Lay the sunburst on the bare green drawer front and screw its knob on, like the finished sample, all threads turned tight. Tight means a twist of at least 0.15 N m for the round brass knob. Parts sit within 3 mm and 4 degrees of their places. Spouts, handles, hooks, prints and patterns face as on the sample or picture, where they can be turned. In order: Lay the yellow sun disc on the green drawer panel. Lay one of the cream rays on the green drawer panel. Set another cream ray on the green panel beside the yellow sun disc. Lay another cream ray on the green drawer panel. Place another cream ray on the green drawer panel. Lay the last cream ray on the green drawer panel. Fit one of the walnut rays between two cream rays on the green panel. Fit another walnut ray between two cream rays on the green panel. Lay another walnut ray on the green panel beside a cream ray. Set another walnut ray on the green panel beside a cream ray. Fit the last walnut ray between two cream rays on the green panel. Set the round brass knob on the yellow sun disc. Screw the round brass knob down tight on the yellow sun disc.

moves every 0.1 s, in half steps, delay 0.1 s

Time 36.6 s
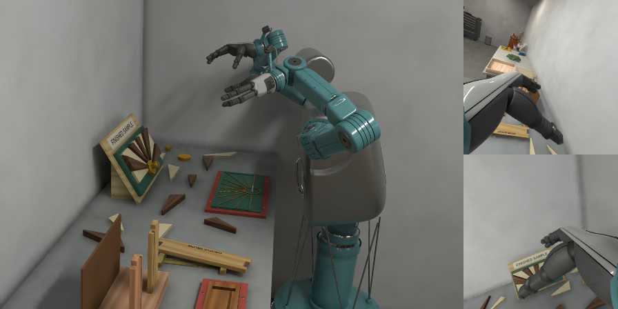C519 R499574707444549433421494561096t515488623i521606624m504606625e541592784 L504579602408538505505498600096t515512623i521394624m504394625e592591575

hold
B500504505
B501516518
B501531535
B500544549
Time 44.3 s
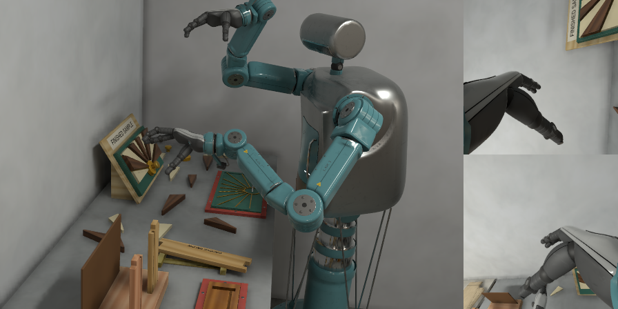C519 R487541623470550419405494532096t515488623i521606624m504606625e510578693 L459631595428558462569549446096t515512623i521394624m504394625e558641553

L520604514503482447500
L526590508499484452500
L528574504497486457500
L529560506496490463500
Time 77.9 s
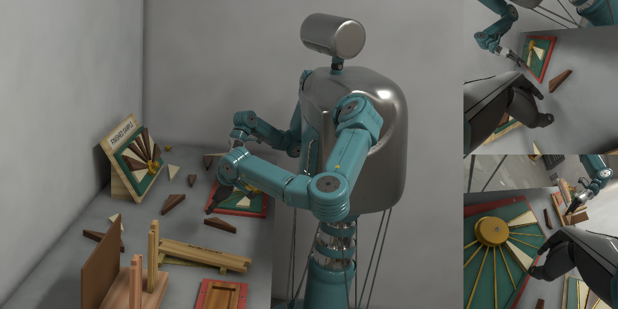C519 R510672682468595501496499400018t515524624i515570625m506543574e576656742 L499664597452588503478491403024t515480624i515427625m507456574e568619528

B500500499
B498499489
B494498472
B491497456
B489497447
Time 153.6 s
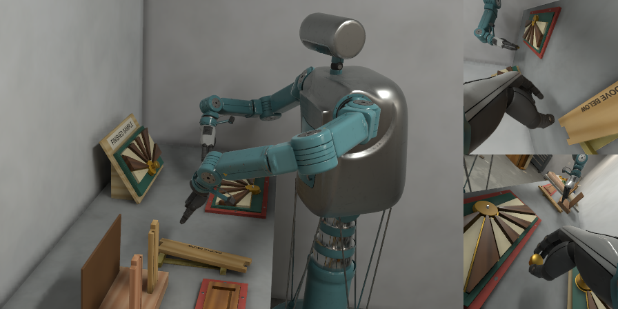C519 R493668700500600500495500400023t516527624i524565626m506565625e549628763 L480664581452588496492492401026t515482624i515425626m507456574e555591527

R528500450499464498500
R518500468499476498500
hold
hold
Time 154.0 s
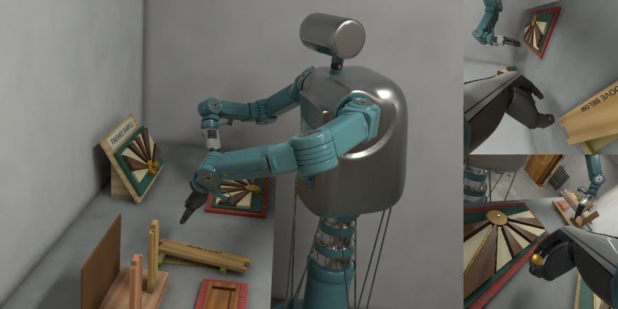C519 R497668693500600500514500401023t515527624i524565626m506565625e545630759 L480664581452588496492492401026t515482624i515425626m507456574e555591527

hold
B500500499
B500502493
B500504482
B499507469
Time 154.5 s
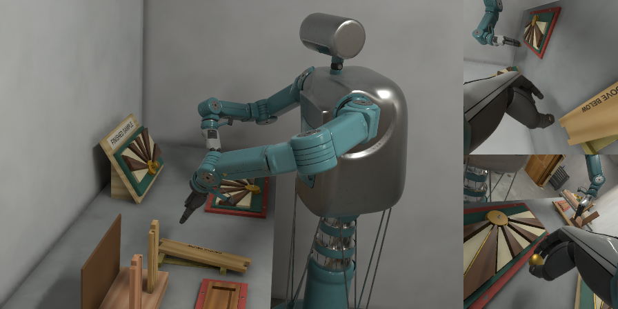C519 R497668694500600500512500401023t515527624i524565626m506565625e548630760 L480664583452588497491492401026t515482624i515425626m507456574e552591527

B499509457
B499512447
B500514438
B500515431
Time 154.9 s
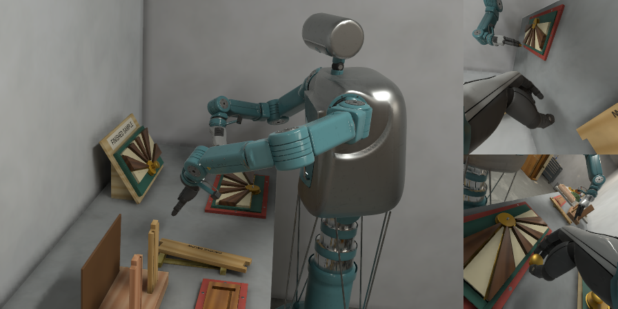C519 R505668705500600500497500400023t515527624i524565626m506565625e566630763 L472664597452588504477492403026t515482624i515425626m507456574e534591533

B499516427
B499516426
B500516427
B500515430
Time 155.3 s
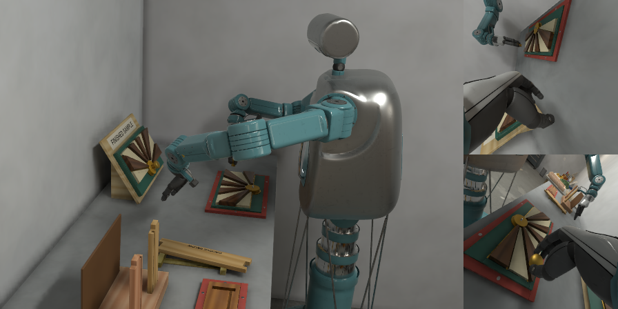C519 R520668720500600500475500403023t515527624i524565626m506565625e593630763 L464664622454588515456492411026t515482624i515425626m507456574e510591545

B499514435
B499513442
B500511451
B500508462
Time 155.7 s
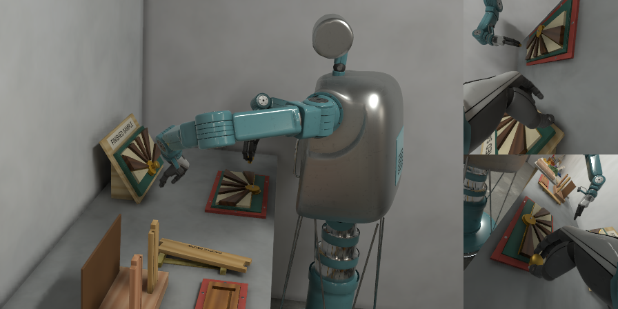C519 R536668729500600500457500410023t515527624i524565626m506565625e614630758 L462664645458588523439492421026t515482624i515425626m507456574e493591559

B500505474
B499503487
Rt501510498i499494498
hold
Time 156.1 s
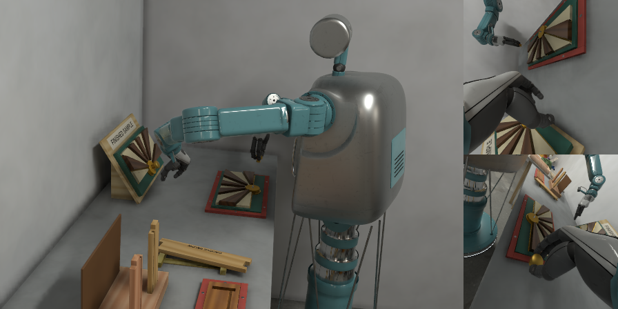C519 R542668732500600500451500413023t515527624i524565626m506565625e620630756 L462664653459588526434492425026t515482624i515425626m507456574e489591564

hold
hold
hold
R500500496500498500500
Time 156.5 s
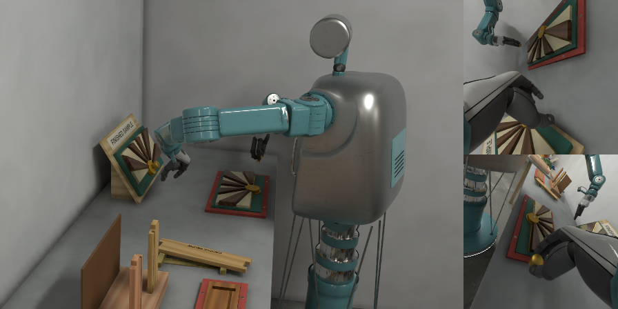C519 R541668732500600500451500413023t515527624i524564625m506565625e620630756 L462664652459588526434492425026t515482624i515425626m507456574e489591564

R497500483500490500500
R495498468500478500500
R493498453500470500500
R492500444500466500500
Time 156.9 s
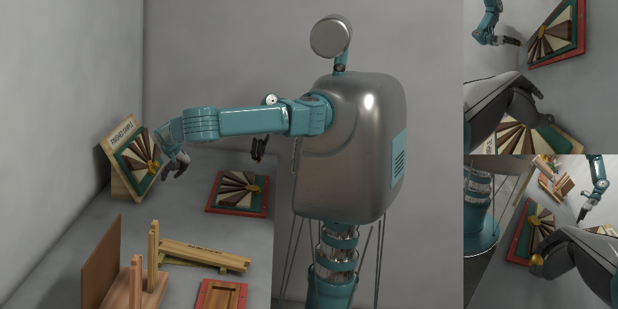C519 R541668727500600500461500408023t515527624i524564625m506565625e615632755 L462664652459588526434492425026t515482624i515425626m507456574e489591564

R492500444500464500500
R492500444500464500500
R491500442500464500500
R491498442500464500500
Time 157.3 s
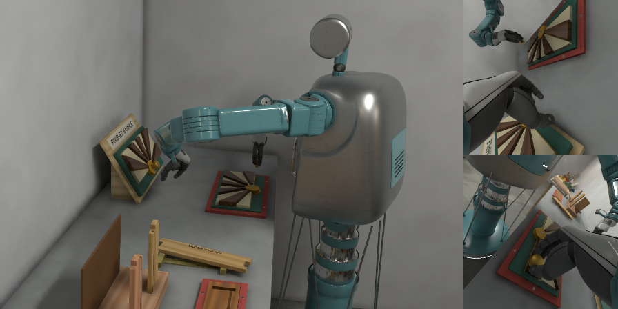C519 R539668715500600500487500401023t515527624i524564625m506565625e605634751 L462664652459588526434492425026t515482624i515425626m507456574e489591564

R491498442500464500500
R491500442500464500500
R492500444500464500500
R494500443498464501500
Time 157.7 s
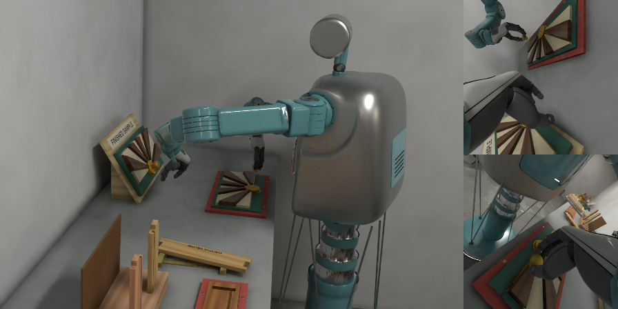C519 R537668703500600501514501401023t515527624i524564625m506565625e594635746 L462664652459588526434492425026t515482624i515425626m507456574e489591564

R491500442498464501500
R491500442500464500500
R492502444500464500500e447490471
R491506447500466500500e451482476
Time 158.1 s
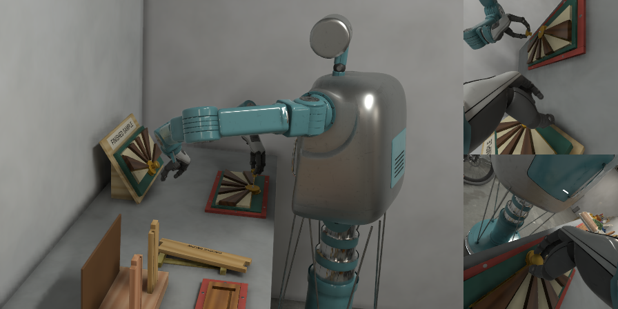C519 R535668690500600500540500408023t515527624i524564625m506565625e583635739 L462664652459588526434492425026t515482624i515425626m507456574e489591564

R494512459500474500500e462488479
R497516472500482500500
R499512487
hold
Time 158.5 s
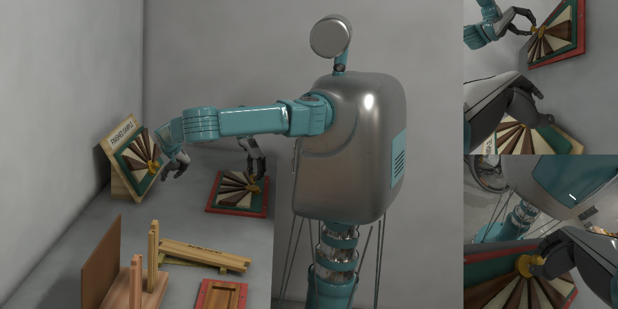C519 R534671682500600500555500417023t515527624i524564625m506565625e577634735 L462664652459588526434492425026t515482624i515425626m507456574e489591564

R500500500
hold
hold
R499502503
R499506503
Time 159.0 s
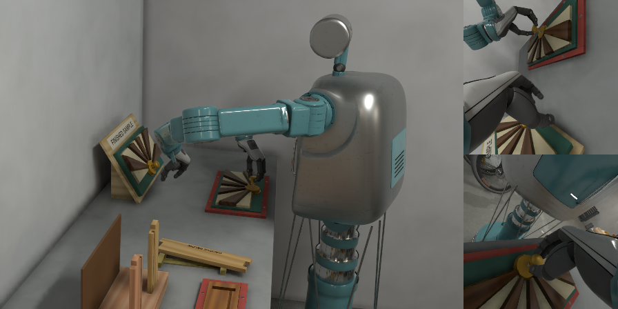C519 R534671682500600500555500417023t515527624i524564625m506565625e577634735 L462664652459588526434492425026t515482624i515425626m507456574e489591564

R499510503
R501510502
R500508500
R500506500
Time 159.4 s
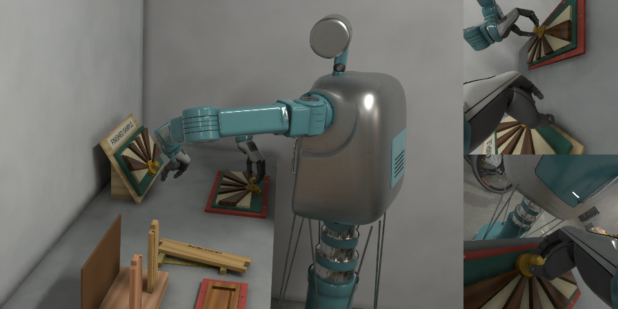C519 R534673683500600500555500417023t515527624i524564625m506565625e578634735 L462664652459588526434492425026t515482624i515425626m507456574e489591564

R500504500t502511498m500496500
R500504500500506500500
R500502500500544500500
R500500500500588500500
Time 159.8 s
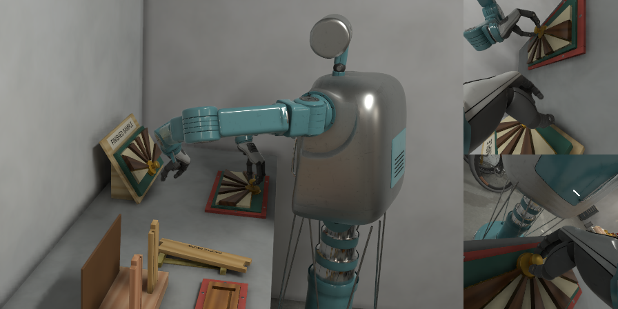C519 R534674683500600500544500410023t516527625i524565625m506565626e581636736 L462664652459588526434492425026t515482624i515425626m507456574e489591564

R501502502500608500500
R500502500500612500500
R500502500500612500500
R501502502500612500500
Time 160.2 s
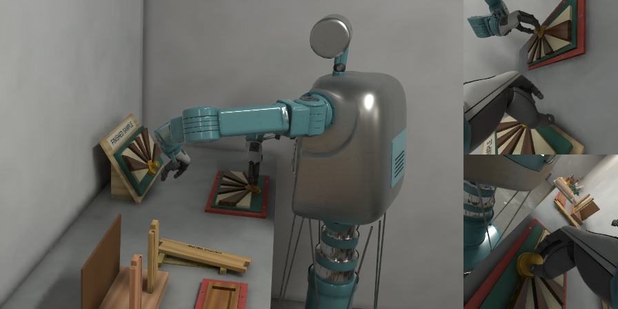C519 R534674682500600501465501406023t516527625i524565625m506565626e599642741 L462664652459588526434492425026t515482624i515425626m507456574e489591564

R501502502500612500500e569544470
R500502500500612500500
R500502500500612500500
R498500501501606502500
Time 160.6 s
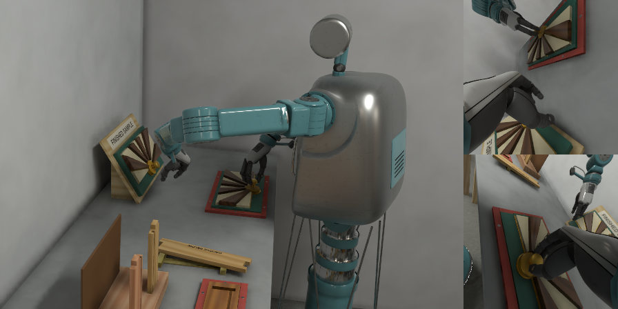C519 R534674682500600500407500462023t516528625i524565625m506566626e611652731 L462664652459588526434492425026t515482624i515425626m507456574e489591563

R499500503501568502500t501509498m500495498
R501500502500526500500
hold
hold
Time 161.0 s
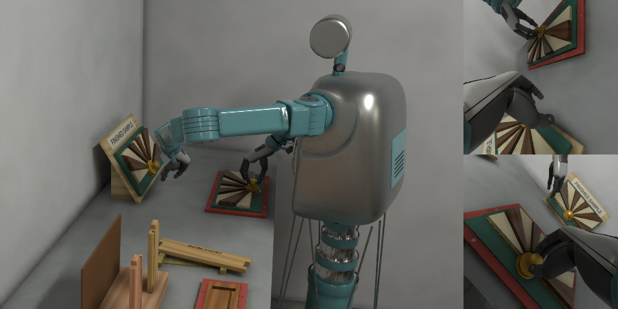C519 R534674683500600499400500492023t517527625i524565625m506565626e612656724 L462664652459588526434492425026t515482624i515425626m507456574e489591563

R500500500502492499500t499507498i499495499m500497498
R499502498502480499500t500502500i500498500m500499500
R499502498500448500500t500499500i500501500m500501500
R500502500500418500500t500499500i500502500
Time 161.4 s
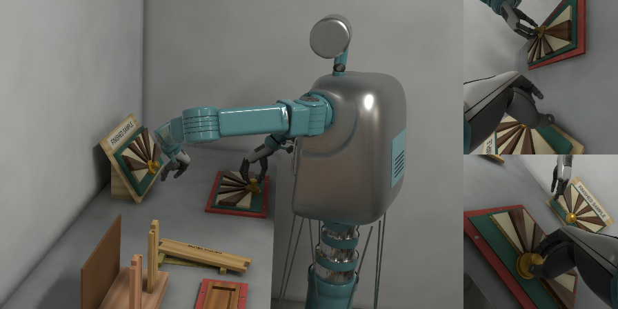C519 R534674682500600500403500474025t517526625i524565625m506566626e611654728 L462664652459588526434492425026t515482624i515425626m507456574e489591564

R500502500500400500500t500499500i500503500m500502500
R500500500499392498500t500498500i500503500m500503500e456448559
R500498500497388499500t500495500i500505500m500506500
R500498500497388499500t499496500
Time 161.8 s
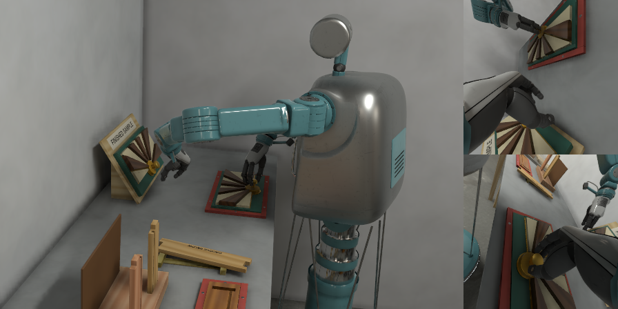C519 R534674682500600501449501414030t517524625i524569625m506569626e602643741 L462664652459588526434492425026t515482624i515425626m507456574e489590564

R500500500500388500500m500503500
R499500498500388500500t498506500i499496500m500496500
R499498498499388498500t499507500m500495500
R500498500499402498500t499507500i500495500m500494500
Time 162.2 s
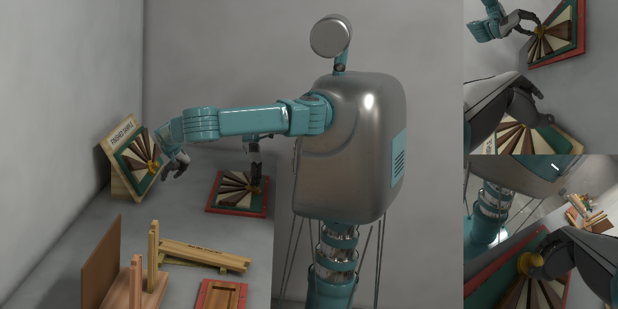C519 R534674682500600500529500404029t515525625i524569625m506569626e584635739 L462664652459588526434492425026t515482624i515425626m507456574e489591564

R500500500500480500500t500501500i500495500m500494500
R499500498501564502500i500495500m500494500
R502500499501604502500i500495500m500497500e587536527
R501500502500612500500t500506499i500499500m500499499
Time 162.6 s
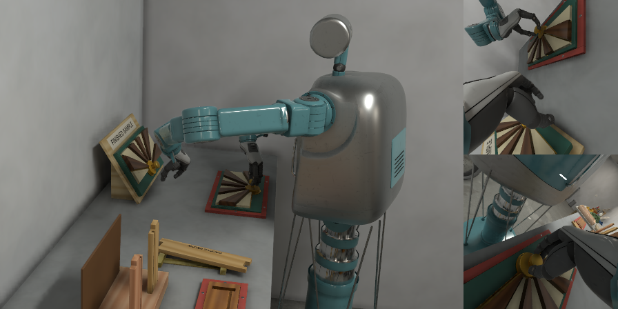C519 R534674682500600501506501400025t515525625i524564626m507565626e589638741 L462664652459588526434492425026t515482624i515425626m507456574e489591564

R501502502500614500500t501512497i499498499m500497498
R501502502498614501500t502516496i499496498m500494497
R500500500498612501500i499495498e570544472
R499500498501612502500t502510498i499496499m500495498
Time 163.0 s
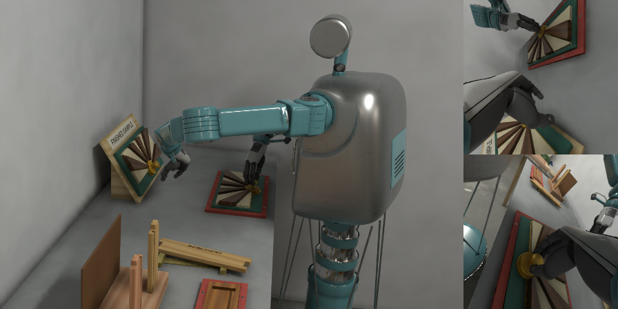C519 R534674683501600500431501428022t515528624i524565625m507565626e606645740 L462664652459588526434492425026t515482624i515425626m507456574e489591564

R499500498501614502500t500503500i500498500m500498500
R500498500499600503500t500499500i500501500m500501500
R500498500500522500500t500498500i500502500m500502500
R500500500502438499500t500498500i500502500m500502500
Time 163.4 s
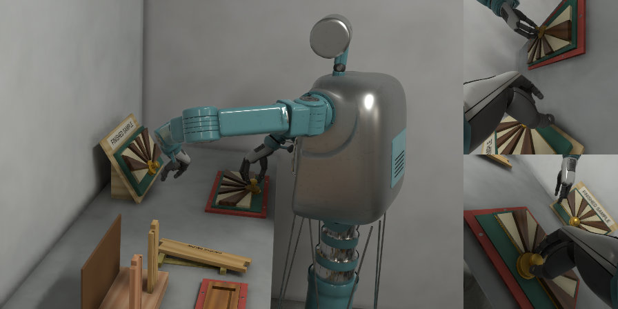C519 R534674682500600500403500476025t514526625i524566625m507567626e611653730 L462664652459588526434492425026t515482624i515425626m507456574e489591564

R501500502500396500500t500497500i500503500m500502500
R500500500498388501500t500495500i500506500m500505500
R500500500498388501500t500496500e442452540
R498498501498388501500t501498500i500503500
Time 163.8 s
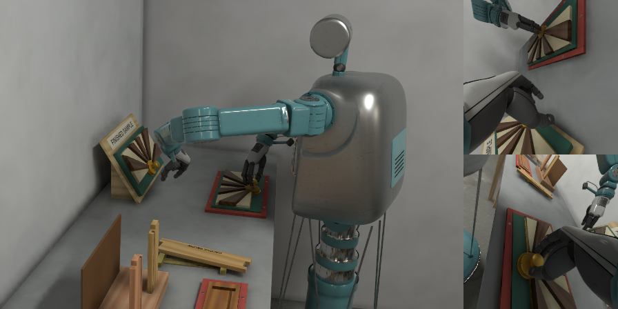C519 R534674682500600501448501414034t514522625i524571626m507571626e602642743 L462664652459588526434492425026t515482624i515425626m507456574e489591564

R500498500499386498500
R499498498499386498500t501506500i500497500m500496500
R499500498500388500500t500508500i500494500m500494500
R499500498498404501500m500494500
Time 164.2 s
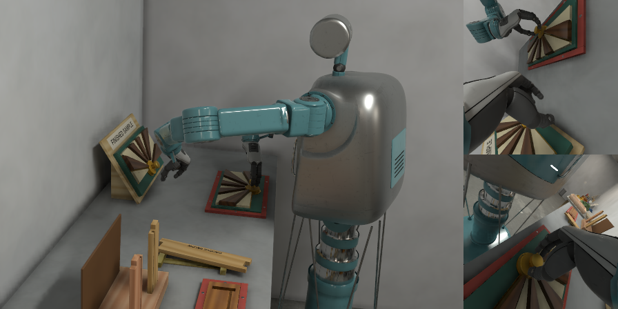C519 R534674682500600500529500404029t515525625i524569626m507569626e584635740 L462664652459588526434492425026t515482624i515425626m507456574e489591564

R500498500500480500500t500502500i500494500m500494500
R502500499500562500500i500494500m500494499
R503502501500604500500t500501499i500499500m500494499
R501500502500612500500t501508498i499499499m500498499
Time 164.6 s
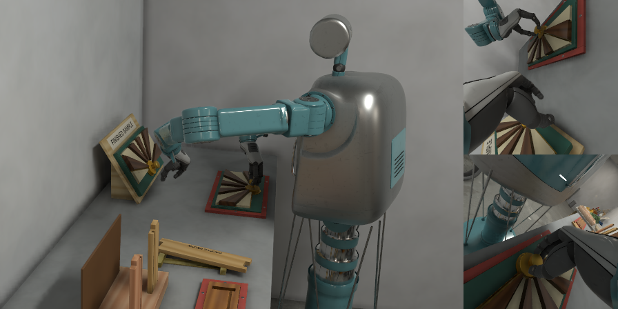C519 R534674682500600500506500400024t514525625i524564626m507564626e589636742 L462664652459588526434492425026t515482624i515425626m507456574e489591564

R501500502500614500500t502513497i499497499m499497498e588534510
R501500502500614500500t502516496i499494498m499494497
R502500499501614502500
R501500497501614502500t502510498i499495499m500495499
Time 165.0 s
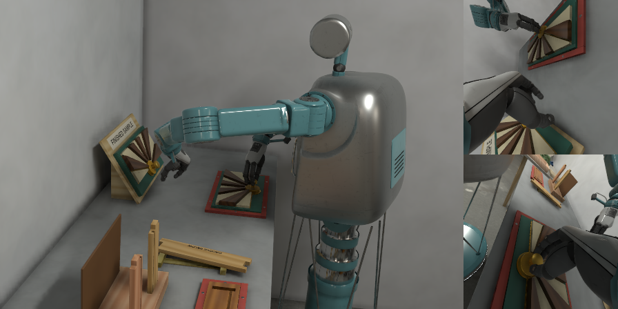C519 R534674683501600501431501428022t515528624i524565625m506565625e605644742 L462664652459588526434492425026t515482624i515425626m507456574e489591564

R499500498499614503500t501503500i500499500m500498500e540560427
R500498500499598503500t500499500i500501500m500501500
R500498500498522501500t500499500i500502500m500502500
R500500500500440500500t500498500i500502500m500502500
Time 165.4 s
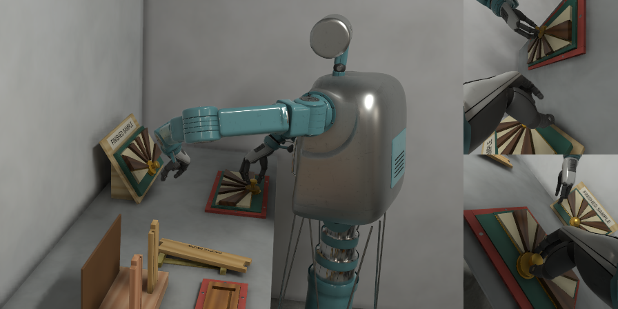C519 R534674682500600500403500475025t514526625i524566626m506566626e610652731 L462664652459588526434492425026t515482624i515425626m507456574e489591564

R500500500500398500500t500498500i500503500m500503500
R500500500500388500500t500495500i500505500m500506500
R498498501498388501500
R498498501498388501500t501497500m500503500e432460515
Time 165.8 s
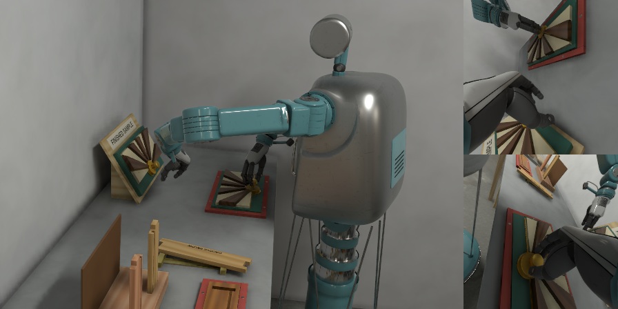C519 R534674682500600501449501414034t514522625i524571626m506572626e601640744 L462664652459588526434492425026t515482624i515425626m507456574e489591564

R500500500498386501500
R499500498499386498500t501506500i500496500m500496500
R499498498500388500500t500508500i500494500m500494500
R500498500500404500500m500494500
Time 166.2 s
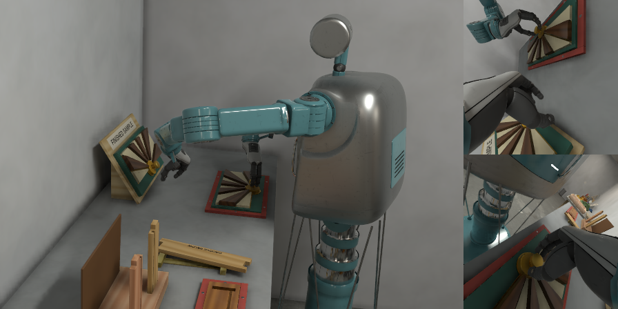C519 R534674682500600500529500404029t515525625i524569626m506569626e583634741 L462664652459588526434492425026t515482624i515425626m507456574e489591564

R500498500500480500500t500502500i500494500m500494500
R499500498500562500500i500494499m500494499
R502502499500604500500i500499499m500494499
R501500502500612500500t500507498i499498499m500499499
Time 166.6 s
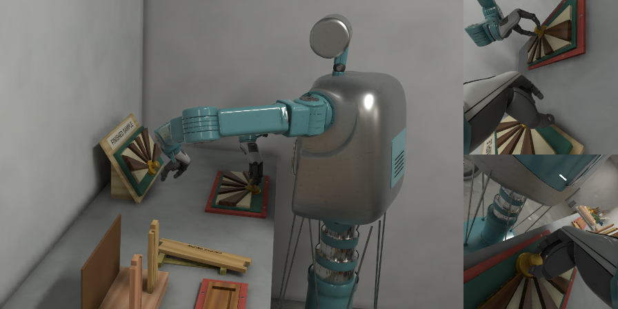C519 R534674682500600500506500400024t515525625i524564625m506564626e589635743 L462664652459588526434492425026t515482624i515425626m507456574e489591564

R501500502500614500500t501512497i499497499m500497498
R501500502501614502500t502516496i499494499m500495498
R502500499501612502500m500494498e567544476
R501500497498612501500t502513497i499493499
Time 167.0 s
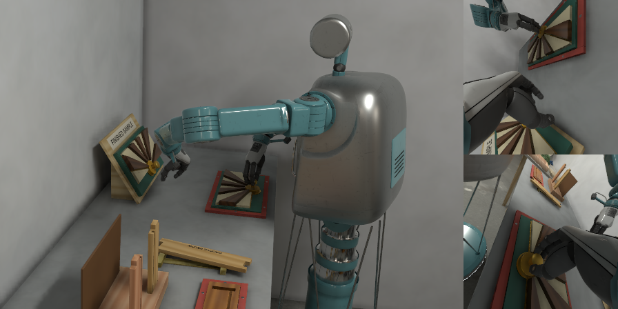C519 R534674683501600501430501428022t515528625i524565625m506565626e605642743 L462664652459588526434492425026t515482624i515425626m507456574e489591564

R499500498498612501500i499493498m500493497
R500500500501606502500
R500498500501568502500
R500498500501526502500
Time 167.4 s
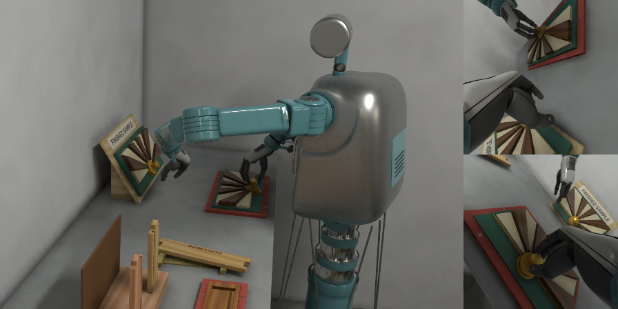C519 R534674682500600500401500489022t515528625i524564625m506565625e610653730 L462664652459588526434492425026t515482624i515425626m507456574e489591564

hold
Rt501510498i499495499m500496499
Rt501507498i499496499m500497499
R500498500500494500500t500503500i500499500m500499500
R500500500500482500500t500499500i500501500m500500499
